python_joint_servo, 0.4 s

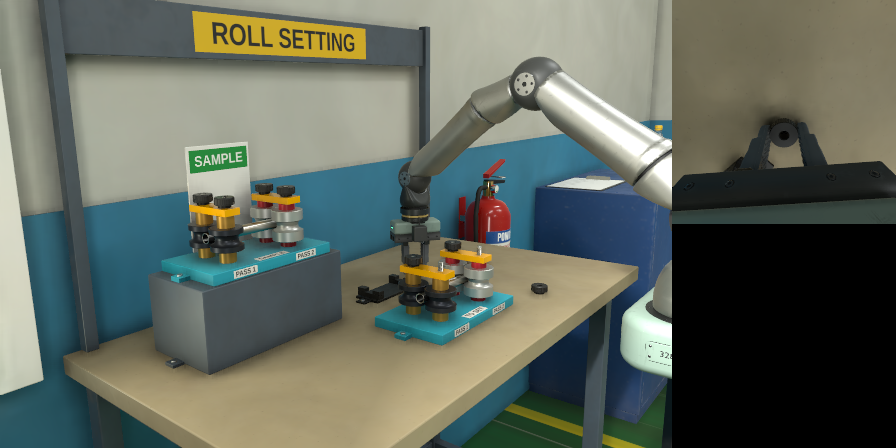R joints 95 49 0 81 0 50 32, -14 -611 869, 0 0 -100, -79 61 0, 32. Torso joints 519. Base. Camera 1135 193 1272, -72 -66 -20, -67 74 -3
arm.servo_j([1.656, 0.850, -0.003, 1.408, 0.001, 0.880, 0.565])
arm.gripper.move(0.032)
torso.move(0.519)
base.move(0.000, 0.000, 0.000)

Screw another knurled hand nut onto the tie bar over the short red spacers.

arm.servo_j([1.696, 0.750, 0.076, 1.479, -0.067, 0.912, 0.404])
arm.gripper.move(0.000)
torso.move(0.517)
